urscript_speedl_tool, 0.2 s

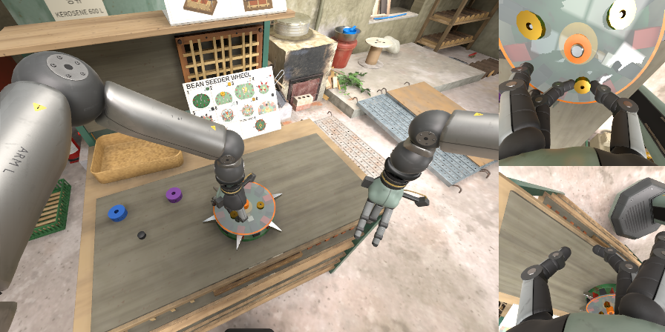R 357 587 343, 0 100 -1, -43 -1 -90, 34, tips 0 -27 145, 23 102 129, 0 25 147, -23 101 131. L -52 645 367, -1 100 1, 68 1 -74, 19, tips 0 20 145, 23 -78 145, 0 -17 146, -23 -78 145. Base. Head 0 48. Camera 728, 0 75 67, 100 0 0

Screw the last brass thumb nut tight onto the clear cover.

speedl(in_tool([0.000, 0.000, 0.000, 0.00, 0.00, 0.00]), a=5) # right
rq_move(187) # right
set_thumb([0.000, 0.000, 0.000]) # right
set_index([0.000, 0.000, 0.000]) # right
set_middle([0.000, 0.000, 0.000]) # right
set_ring([0.000, 0.000, 0.000]) # right
speedl(in_tool([0.001, -0.001, -0.001, -0.01, 0.00, 0.99]), a=5) # left
rq_move(245) # left
set_thumb([0.000, 0.033, 0.010]) # left
set_index([0.000, -0.006, 0.000]) # left
set_middle([0.000, -0.049, 0.020]) # left
set_ring([0.000, 0.000, 0.000]) # left
set_base([0.000, 0.000, 0.00])
set_head([0.00, 0.00])
